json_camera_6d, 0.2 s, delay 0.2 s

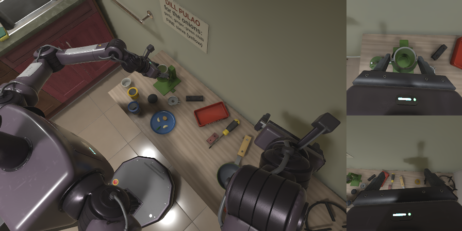R 277 40 463, 53 -24 81, 76 56 -33, 110. L -61 -231 992, 56 -4 83, 60 71 -37, 76. Base. Camera 952, -11 -38 -92
{"right": {"position": [0.277, 0.040, 0.463], "rotation": [0.376, -0.789, -0.486, 0.757, 0.564, -0.330], "gripper": 0.110}, "left": {"position": [-0.061, -0.231, 0.992], "rotation": [0.570, -0.705, -0.423, 0.599, 0.708, -0.374], "gripper": 0.076}, "base": [0.000, 0.000, 0.000]}

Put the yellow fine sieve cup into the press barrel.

{"right": {"position": [0.276, 0.041, 0.463], "rotation": [0.376, -0.789, -0.487, 0.757, 0.564, -0.330], "gripper": 0.110}, "left": {"position": [-0.135, -0.195, 0.994], "rotation": [0.566, -0.720, -0.402, 0.620, 0.693, -0.369], "gripper": 0.076}, "base": [0.000, 0.000, 0.000]}
